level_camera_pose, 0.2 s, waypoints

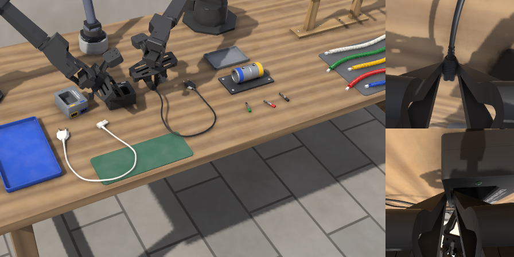R -148 1061 1277, 64 70 32, -45 0 89, 7. L -59 1071 1347, -5 96 27, -85 10 -52, 18. Camera 1910, 4 68 73, 100 -6 0
R463765569564570532455500589007 L485768587495596527415510448018

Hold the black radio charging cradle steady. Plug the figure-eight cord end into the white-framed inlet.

R464765569564570531457500590000 L485765589496598522435514426008
